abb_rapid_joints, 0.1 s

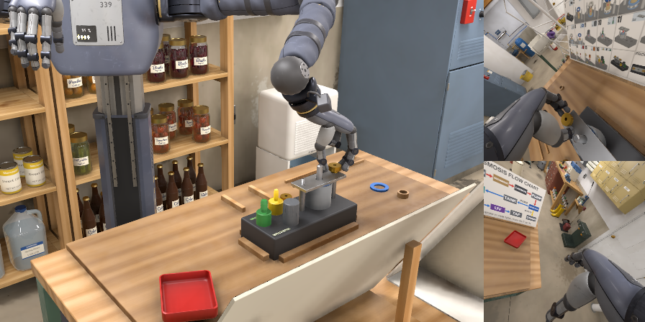R joints 113 21 -88 105 -103 91 -96, 507 -5 1224, 0 0 -100, 100 0 0, 96, tips 15 -12 123, 21 106 124, 4 106 125, -13 107 122, -28 104 102. L joints 105 67 -126 93 69 -95 137, 465 530 980, 0 0 -100, 34 -94 0, 27, tips 15 -25 124, 24 -67 126, 6 -68 126, -10 -42 58, -22 -41 52. Torso joints 762. Base. Camera 1510 294 1445, -92 4 -40, 4 100 0
T_ROB_R: MoveAbsJ [113.3,21.3,-87.8,105.2,-103.0,90.6,-96.4], vmax, fine, tool0;
T_ROB_R: g_MoveTo 96.0;
T_ROB_R: Set_thumb [15.0,-12.1,123.1];
T_ROB_R: Set_index [21.1,105.7,124.2];
T_ROB_R: Set_middle [4.0,106.3,125.3];
T_ROB_R: Set_ring [-12.5,106.7,121.6];
T_ROB_R: Set_little [-28.1,104.4,102.2];
T_ROB_L: MoveAbsJ [105.3,66.7,-125.9,92.6,69.2,-94.6,136.6], vmax, fine, tool0;
T_ROB_L: g_MoveTo 27.1;
T_ROB_L: Set_thumb [14.5,-25.4,124.2];
T_ROB_L: Set_index [24.3,-67.4,125.5];
T_ROB_L: Set_middle [6.1,-67.6,125.8];
T_ROB_L: Set_ring [-9.8,-41.7,57.5];
T_ROB_L: Set_little [-21.6,-40.8,51.6];
Set_torso [762.4];
Set_base [0.0,0.0,0.0];

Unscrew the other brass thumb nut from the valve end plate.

T_ROB_R: MoveAbsJ [113.3,21.3,-87.8,105.3,-103.0,90.6,-96.3], vmax, fine, tool0;
T_ROB_R: Set_thumb [14.9,-12.0,123.1];
T_ROB_L: MoveAbsJ [104.9,75.8,-123.1,103.0,54.8,-86.0,116.4], vmax, fine, tool0;
T_ROB_L: g_MoveTo 27.0;
T_ROB_L: Set_thumb [14.9,-25.6,124.2];
T_ROB_L: Set_index [24.2,-67.8,125.5];
T_ROB_L: Set_middle [6.1,-68.0,125.7];
T_ROB_L: Set_ring [-9.8,-40.8,63.6];
T_ROB_L: Set_little [-21.6,-39.9,56.7];
